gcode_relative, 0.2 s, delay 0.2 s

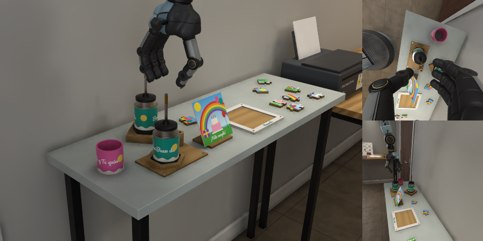R 643 -127 1093, 13 -5 -99, 91 -39 14, 44, tips 0 -35 176, 30 33 178, 0 33 178, -30 32 178. Camera 481 843 1398, 12 -91 -40, -99 -14 2

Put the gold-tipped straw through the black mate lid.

G91 G1 X-3.8 Y1.1 Z11.7 A0.5 B2.1 C0.0 S60.4
